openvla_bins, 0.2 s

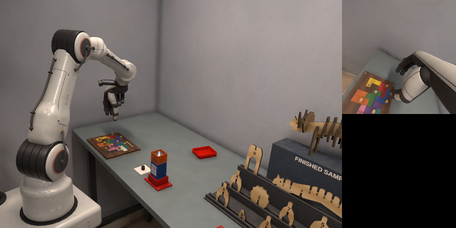R -307 2 1492, -5 94 34, -49 -33 81, 65, tips 21 24 177, 34 109 178, 9 110 178, -14 57 93, -30 55 84. Base. Camera 665, 5 -94 -34

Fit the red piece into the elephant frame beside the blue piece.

done
